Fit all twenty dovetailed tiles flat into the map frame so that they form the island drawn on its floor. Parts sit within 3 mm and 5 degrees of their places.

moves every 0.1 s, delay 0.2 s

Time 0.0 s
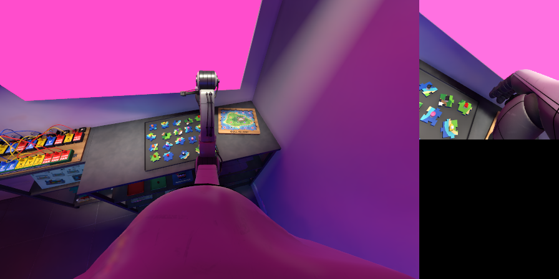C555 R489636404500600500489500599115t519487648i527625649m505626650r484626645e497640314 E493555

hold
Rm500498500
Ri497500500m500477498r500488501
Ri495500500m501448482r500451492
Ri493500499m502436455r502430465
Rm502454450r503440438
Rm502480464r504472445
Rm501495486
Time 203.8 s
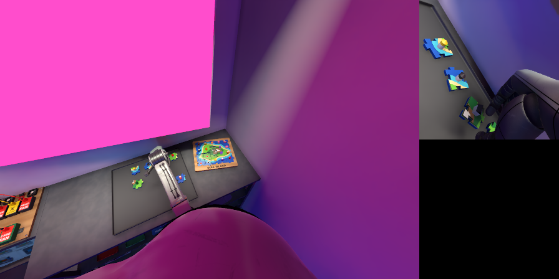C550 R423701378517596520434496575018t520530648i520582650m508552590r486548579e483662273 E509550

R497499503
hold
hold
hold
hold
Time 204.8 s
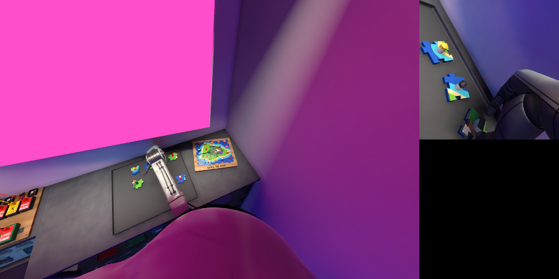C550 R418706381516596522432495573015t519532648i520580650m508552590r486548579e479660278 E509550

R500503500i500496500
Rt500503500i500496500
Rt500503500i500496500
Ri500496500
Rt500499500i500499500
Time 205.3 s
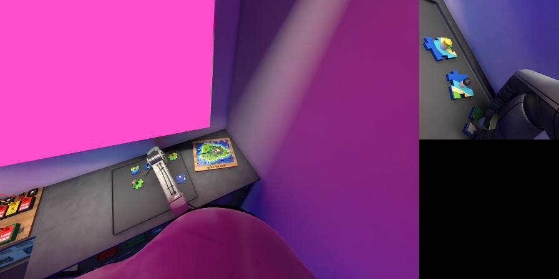C550 R418708381516596522432495573009t519535648i521575650m508553590r486548579e479660277 E509550

Rt501503500i501496499m500500499r500500499
Rt501508498i502492497m500499496r500500497
Rt501511498i502489497r500500496
R500499500m500500496
R500498500m500500496r500500497
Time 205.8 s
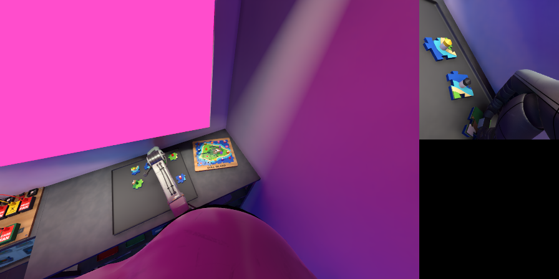C550 R418708381516596522432495573003t520538648i522570649m508552587r486548577e479660277 E509550

R500497500t501510497i501490497m500500496r500500497
R500492500t501511497m500500496r500500497
R500485500m500500496r500501497
R500479500m500500496r500501497
R500476500
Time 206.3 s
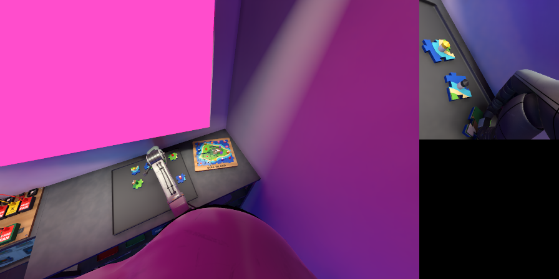C550 R418704381516596522432495573003t520539648i522570650m508552581r486549572e479660278 E509550

R500478500m500501497r500501497
R500483500
R500491500
Rm500501499r500502499
hold
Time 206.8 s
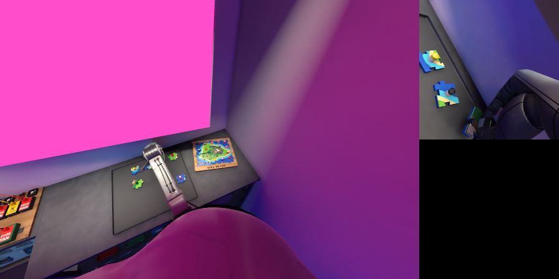C550 R418694381516596522432495573004t520539648i522570650m508553577r486550568e478659279 E509550

hold
R504499499500499500500
R509499498500498500500
R523500496500495500500
R538500495500491500500
R553500496500487500500
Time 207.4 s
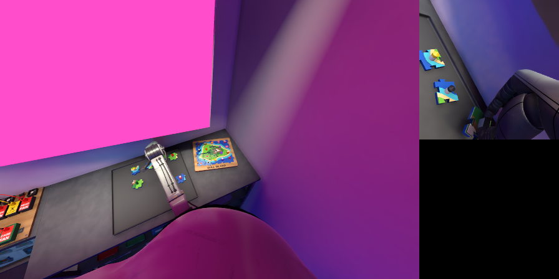C550 R421694380516596523430495571004t520539648i522570650m508554576r486552568e479659278 E509550

R562500498500484500500
R564500501499483499500
R563500506499483499500
R562500512499483499500
R562500518499483499500
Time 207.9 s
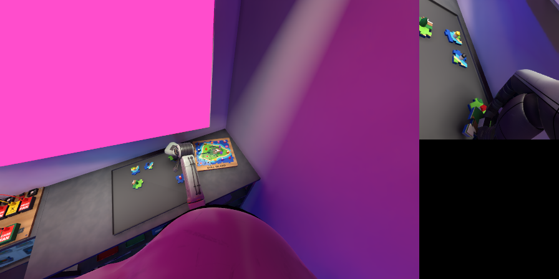C550 R451694379509596527413495549004t520539648i522570650m508554576r486552568e493663273 E509550

R562500523499483500500
R560500528499483500500
R553500529500484499500
R545499529500486499500
R539499527499488499500
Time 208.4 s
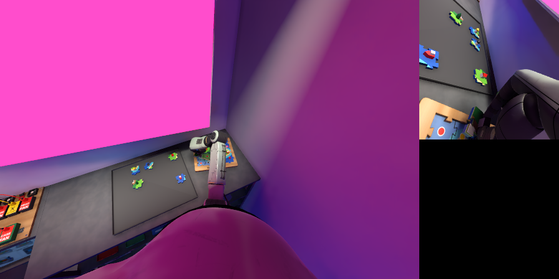C550 R487694392499596528401495515004t520539648i522570650m508554576r486552568e507655293 E509550

R532499525500490499500
R527499523500492499500
R522504519500494499500
R515512513500496499500
R508517506500498499500
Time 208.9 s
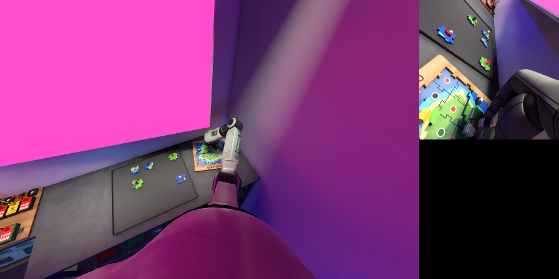C550 R504694404495596527400495497004t520539648i522570650m508554576r486552568e516642310 E509550

R503515502
R500510501
R499505500
hold
hold
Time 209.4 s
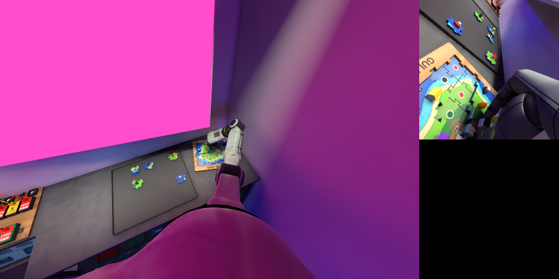C550 R507701407494596527400496494004t520539648i522570650m508554576r486552568e519636316 E509550

hold
R501500500
R502500500
R502502500
R500504499500499501500
R500506499
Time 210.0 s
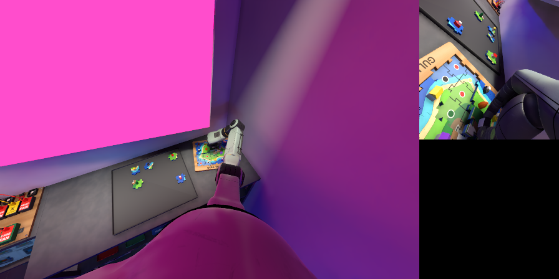C550 R507702407495596527400496494004t520539648i522570650m508554576r486552568e519636316 E509550

R500507500
R500507500
R500505500
R500503500
hold
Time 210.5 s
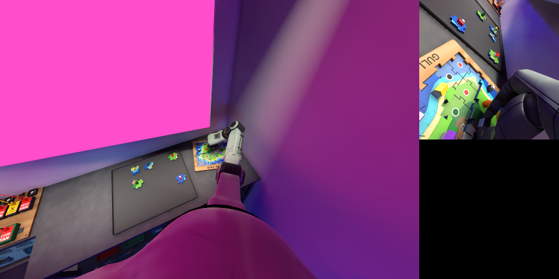C550 R507705407493596527400495493004t520539648i522570650m508554576r486552568e520635317 E509550

hold
R500501500
R500503500
hold
hold
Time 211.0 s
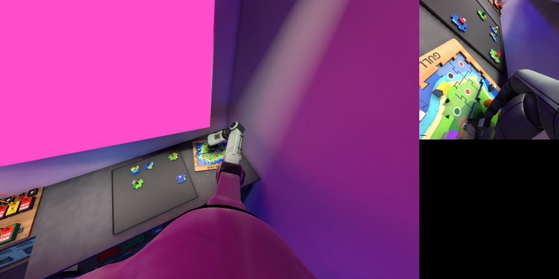C550 R507706407494596527400495494004t520539648i522570650m508554576r486552568e520634317 E509550

Rt501508498i501492498
Rt500503499i500497499
Rt500499500i500500499
Ri500501500
Rt500499500
Rt500498500i500501500
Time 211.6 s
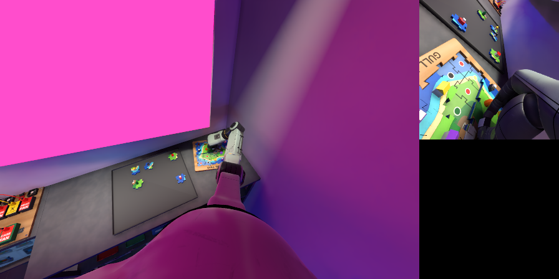C550 R507706407494596527400495494005t519538648i521572650m508554576r486552568e520634317 E509550

R500501500t501496500i500502499
Rt501491500i499508499m500499503r500498503
Rt501489501i499508500m500499504r500497507
R500501500t501490501m500499509r500497508
Rt501491502m500500506r500498507
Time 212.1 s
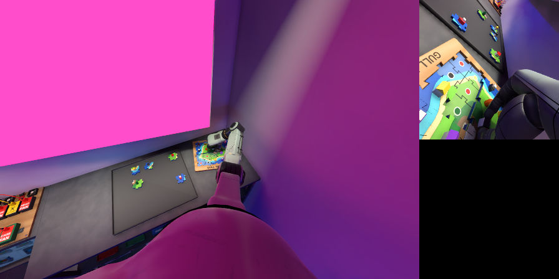C550 R507706407494596527400495493012t519534648i521577649m508553578r486551569e520634317 E509550

Rm500500503r500499505
R501502500t502492501m500500503
Rt502492501r500500502
Rt502491501
R502502500m500500503
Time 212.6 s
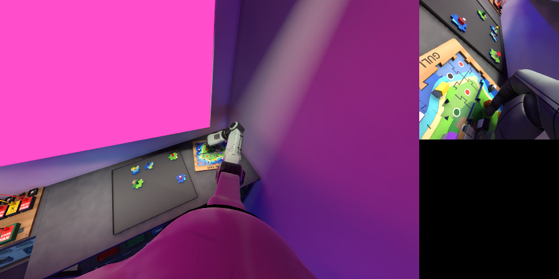C550 R507706407494596527400495493016t519531648i520581650m508553584r486548578e520634317 E509550

R502500500t502491502
R502495500
R502489500t501491502m500500501
R499483498t500501500
R494480494500501500500t499506499
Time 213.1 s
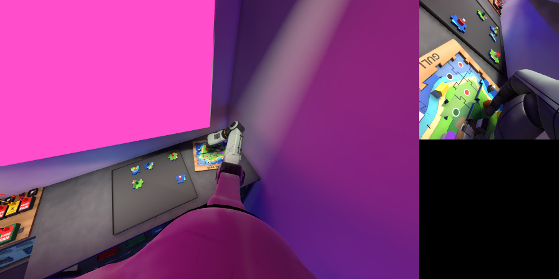C550 R507704407494596527400495493025t521523650i520581650m508552589r486548579e520635316 E509550

R484486484499502500500t499508499
R475495474498503500500
R468500468497503500500
R463501465497503500500
R458501462497504500500
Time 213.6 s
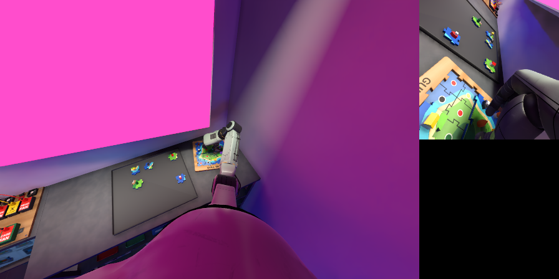C550 R499698398495597526400496497018t520530649i520581650m508552589r486548579e515644308 E509550

R452501459496505500500
R448500458495505500500
R447501460495504501500
R446501463496504501500
R446502466496505501500
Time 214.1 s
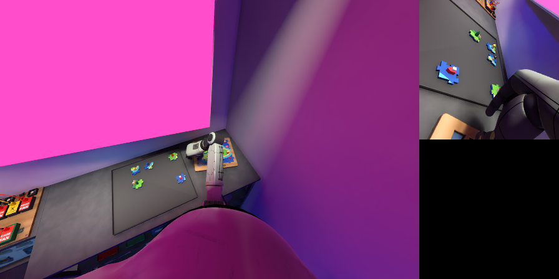C550 R473698377498598519400497506017t520530649i520581650m508552589r486548579e503658287 E509550

R444502468496505501500
R443502470496505502500
R443503472496505502500
R442503475496505501500
R440504478496504501500
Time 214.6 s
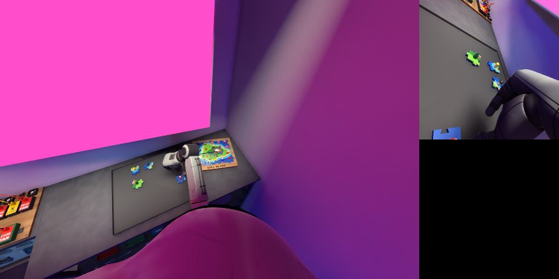C550 R439699357498599511402496517017t520530649i520581650m508552589r486548579e493664270 E509550

R440503481496504502500
R439503483496505502500
R439503485497505502500
R444502488497504502500
R453501491497504502500
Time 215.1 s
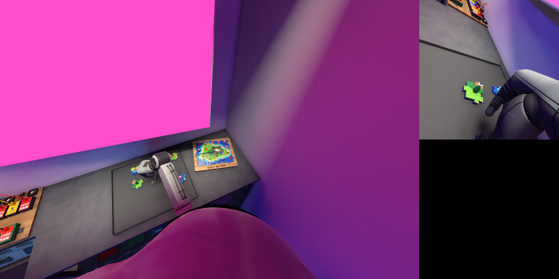C550 R405701346498600504404497527017t520530649i520581650m508552589r486548579e483663271 E509550

R466500495
R481500498
R493500500500501501500
R499500501
R500500501
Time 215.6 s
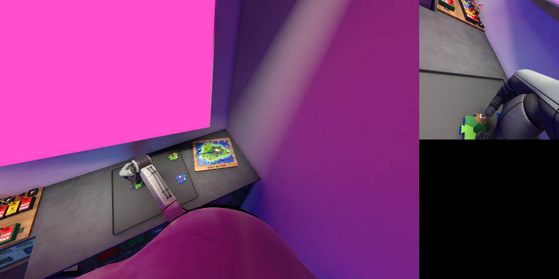C550 R389701343497600501405497531017t520530649i520581650m508552589r486548579e476660273 E509550

hold
hold
R500507501t500503500i500498501
R501514500t500505500i500497501
R501515500i500495500
R500511500t500505500i501493500
